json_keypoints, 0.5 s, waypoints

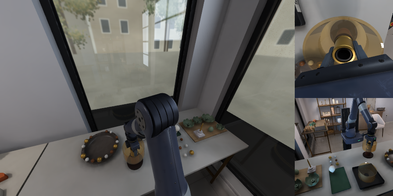R 438 79 132, 0 0 -100, -98 -19 0, 50. Base. Camera 27 125 775, 82 -28 -50, -33 -95 0
{"arm": {"points": [438.5, 79.7, 251.7, 472.5, 86.0, 131.5, 403.5, 72.4, 131.9]}, "base": [0.0, 0.0, 0.000]}

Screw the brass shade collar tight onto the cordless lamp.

{"arm": {"points": [437.6, 77.8, 250.8, 455.0, 51.1, 130.7, 420.2, 105.4, 130.9]}, "base": [0.0, -0.1, 0.000]}
